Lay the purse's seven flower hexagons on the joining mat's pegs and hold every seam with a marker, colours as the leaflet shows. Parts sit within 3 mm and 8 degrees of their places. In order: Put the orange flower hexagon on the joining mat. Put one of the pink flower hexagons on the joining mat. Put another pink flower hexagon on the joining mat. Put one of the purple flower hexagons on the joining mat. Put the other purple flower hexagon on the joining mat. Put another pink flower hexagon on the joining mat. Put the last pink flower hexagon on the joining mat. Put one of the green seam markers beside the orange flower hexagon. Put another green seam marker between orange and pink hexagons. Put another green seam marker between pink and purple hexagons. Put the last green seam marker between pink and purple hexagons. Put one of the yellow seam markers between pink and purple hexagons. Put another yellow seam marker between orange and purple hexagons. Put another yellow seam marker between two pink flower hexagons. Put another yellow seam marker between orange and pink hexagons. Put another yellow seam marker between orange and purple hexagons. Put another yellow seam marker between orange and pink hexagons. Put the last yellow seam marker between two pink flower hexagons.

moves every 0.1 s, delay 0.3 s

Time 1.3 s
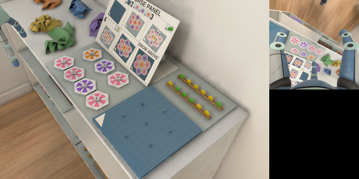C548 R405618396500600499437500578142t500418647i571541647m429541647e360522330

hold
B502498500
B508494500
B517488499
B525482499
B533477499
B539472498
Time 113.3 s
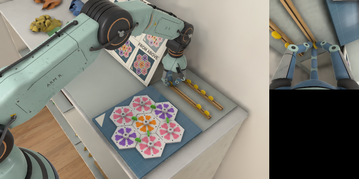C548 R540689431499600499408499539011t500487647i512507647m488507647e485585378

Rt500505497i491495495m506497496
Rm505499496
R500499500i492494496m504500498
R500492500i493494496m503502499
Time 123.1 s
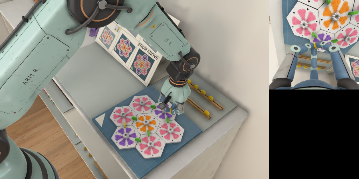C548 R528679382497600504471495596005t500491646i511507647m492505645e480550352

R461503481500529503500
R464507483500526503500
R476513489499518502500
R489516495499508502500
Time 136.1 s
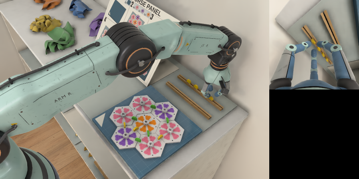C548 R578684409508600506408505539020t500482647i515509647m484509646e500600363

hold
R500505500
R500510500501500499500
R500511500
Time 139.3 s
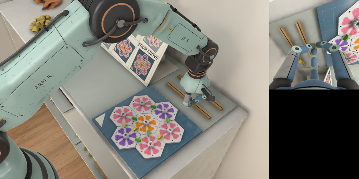C548 R549679392504600502400504508003t500493646i512507646m494504646e487562357

R458504474497487503500
R462507476497489503500
R475513485498492503500
R489516493499496502500
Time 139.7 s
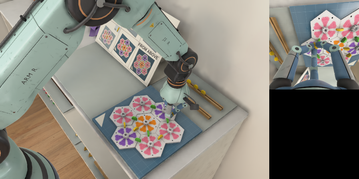C548 R530680380500600499401500488003t500494646i512507646m494504646e480551353

R496512498
hold
R500500500
hold
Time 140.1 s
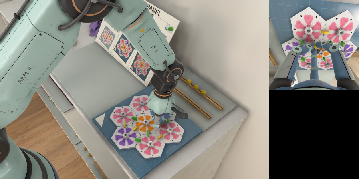C548 R523685375497600497402497480003t500494646i512507646m494504646e480551353

R501500500500501500500
R501499500500505500500
R501499499500509500500
R501499499500511500500
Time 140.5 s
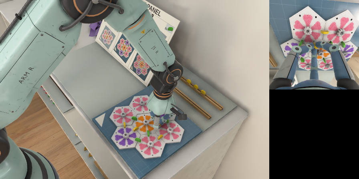C548 R523685375497600497402497481003t500494646i512506646m494504646e480551353

R501500499499511500500
R501500499499507500500
R500500500
hold
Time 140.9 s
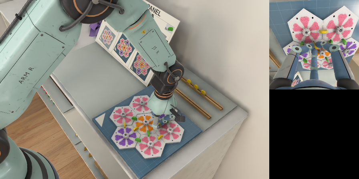C548 R523685375497600497400497496003t500493646i512507646m494504646e480551353

hold
R499501500502494499500
R499502501504489498500
R500503501503492499500
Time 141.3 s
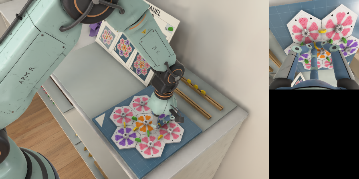C548 R523685375497600496400497498003t500493646i513507646m494504646e480551353

R500505500
R500505500501502500500
R500504500500504500500
hold
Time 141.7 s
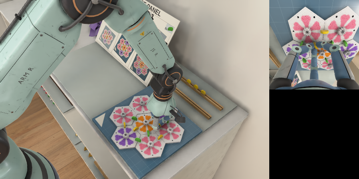C548 R523686375498600500401498487003t500493646i513507646m494504646e481551352

R500501500
hold
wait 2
Rt500501499i495497498m502498498
Rt500494499i499500499m496502499
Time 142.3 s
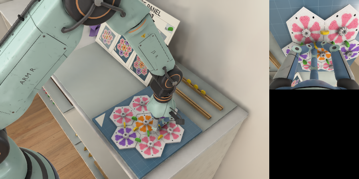C548 R523687375498600500400498491003t500493646i513507646m494504646e481552352

Rt500490500i502501500m492505500
Rt500490500i503501500m492505501
Rm494504501
R500499500t500498500
R500492500
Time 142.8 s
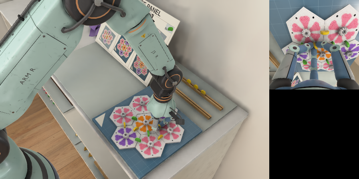C548 R523687375498600500400498491013t500486646i514508646m489506646e481552352

R502484502
R512481511501503499500
R524484521501507498500
R533491528501509498500
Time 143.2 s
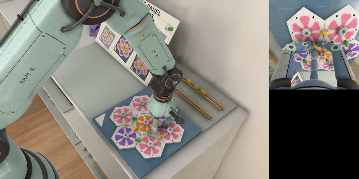C548 R523685375498600500400498491020t500482646i516509646m484509646e480550352

R536498531502510498500
R537501532502511498500
R537501532502511498500
R537500532502510498500
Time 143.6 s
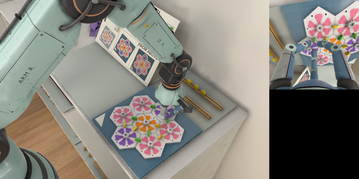C548 R534679385501600501400501502020t500482646i516509646m484509646e482555355

R537500532503510498500
R537500532503510497500
R537501532503510497500
R537502532503511498500
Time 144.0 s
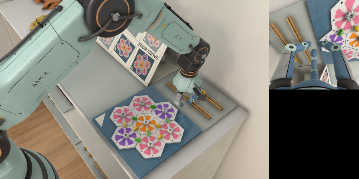C548 R551679400503600503402503518020t500482646i516509646m484509646e489568361

R534505529503510498500
R524510520502506498500
R512514510501503498500
R505509504
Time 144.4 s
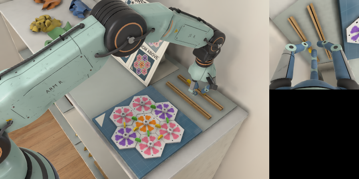C548 R567680413507600506406504534020t500482646i516509646m484509646e496589366

hold
hold
hold
R500506500
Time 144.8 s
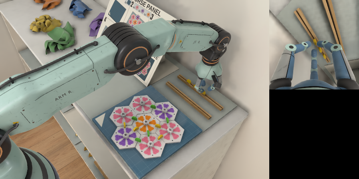C548 R572684418509599507408506538020t500482646i516509646m484509646e497597367

R500512501501501500500
R500512501
R501508500
R500505500
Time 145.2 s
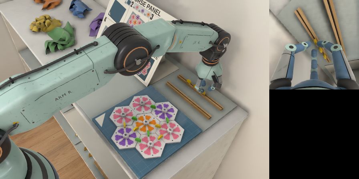C548 R572686418509599507408506538020t500482646i516509646m484509646e497598368

R500502500
hold
hold
Rt500504500i496498500m504498500
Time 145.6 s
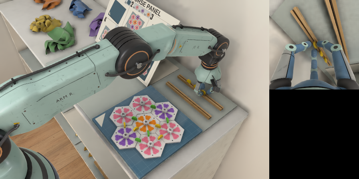C548 R572689418509599508408505539020t500482646i516509646m484509646e497600368

hold
Rt500504500i496498500m504498500
Rt500504500i499500500m504497500
Rt500504500m504497500
Rt500504500m504497500
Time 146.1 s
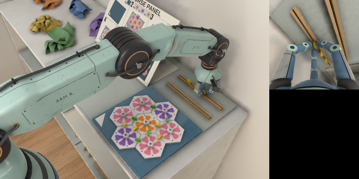C548 R572689418509599508408505539014t500486646i513507647m487508647e497600368

Rt500504501m505497500
Rt500504500m505498499
Rt500501499i497498499m502499499
Rt500503497i493496496m505498496
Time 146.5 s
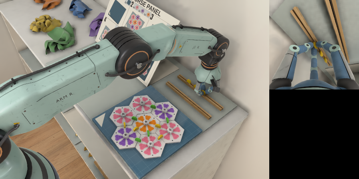C548 R572689418509599508408505539008t500490647i513508647m491505647e497600368

R500499500t500505497i491495496m507497496
R500491500t500504498i492496496m505498497
R498483499500501501500i493496497m505497497
R490477493500509502500
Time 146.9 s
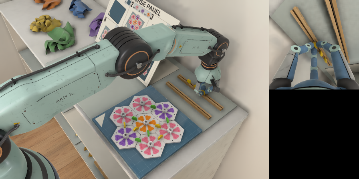C548 R572689418509599508408505539005t500492646i513507647m493503646e497600368

R480477486501518502500m506497497
R472484481501524503500t500504498
R468494479501527505500i493496496
R467499478501529505500
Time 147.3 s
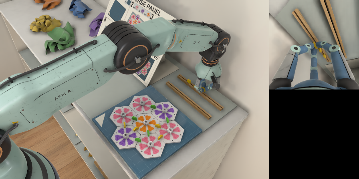C548 R569682416508599507412504547004t500492646i512507647m493503646e495586366

R468500478500529505500
R467500478500528505500
R467500478500528505500
R467500478500529504500
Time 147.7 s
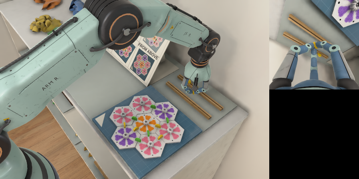C548 R555679407506600506439498579004t500492646i512507646m493503646e489568362

R467500478500529504500
R467500478499528505500
R467500478499529505500
R468503479499529504500
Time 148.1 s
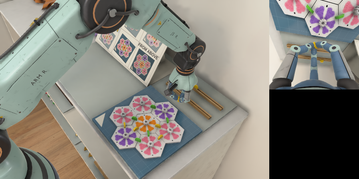C548 R540679397503600505479495598004t500492646i512507646m493503646e483557358

R470508481499526504500
R480513487499517503500
R491515494499508501500
R497511498499503501500
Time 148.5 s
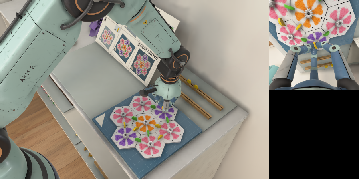C548 R526680387499600504523496597004t500492646i512507646m493503646e478550354

hold
hold
hold
R499501500499501499500
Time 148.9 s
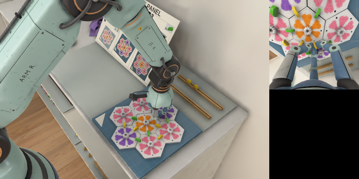C548 R522685384497600503535498594004t500492646i512507646m493503646e479552355

R499501501498502498500
R499502501498502498500m507498496
R499504500
R500505499
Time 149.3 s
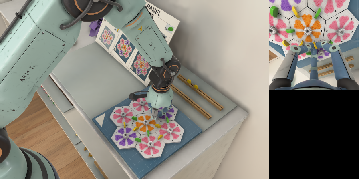C548 R521685384498600502536499593004t500492646i512507646m493503646e479552356

R500505500
R500503500
hold
hold
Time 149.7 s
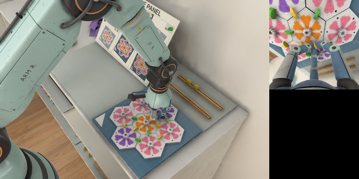C548 R521687384500600501537499593004t500492646i512507646m494503646e479553357

Rt500502499i497498498m503499498
Rt500499500i499500500m501500500
Rt500498500i502501500m498501500
Rt500496500i503502500m496502500
Rt500492500i505503500m492505500
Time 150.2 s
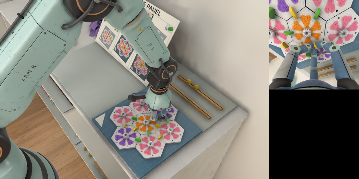C548 R521687384500600501537499593005t500492646i513507646m493503646e480553357

hold
Ri500500499
Ri498499500
R500495500
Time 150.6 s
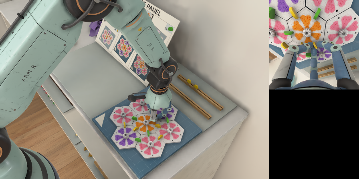C548 R521687384500600501537499593016t500485646i517510647m488506646e480553357

R500487500
R505483505500495500500
R515484514500485499500
R524488522501477499500
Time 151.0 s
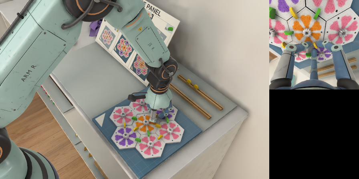C548 R521684384500600501537499593020t500483646i516509647m485508646e478551356

R527495525501473499500
R528499526500471498500
R529500527500471497500
R528501526501472497500
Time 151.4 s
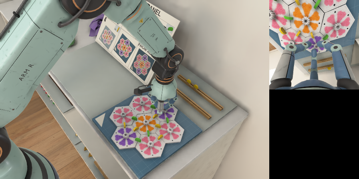C548 R529679391500600502512498599019t500483646i516509647m485508646e480554358

R529501526501471497500
R529500526501471497500
R528500526500472497500
R528500526500472496500
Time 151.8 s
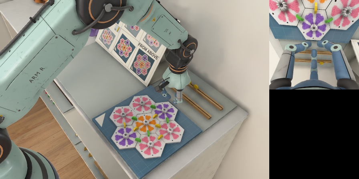C548 R541680403502600503468498595019t500483646i516509647m485508646e485564363

R528500526500472496500
R528501526500472497500
R529504527500471497500
R524508522500477497500
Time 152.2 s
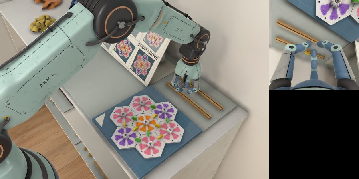C548 R554679414505600504431500572019t500483646i516509647m485508646e490577368

R515513513500485497500
R507512506501493498500
hold
R501501500500500499500
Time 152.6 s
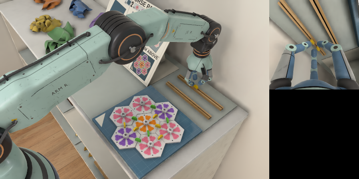C548 R565682425506600505409503541019t500483646i516509647m485508646e494596371

hold
hold
R501505500
R501510500500499500500
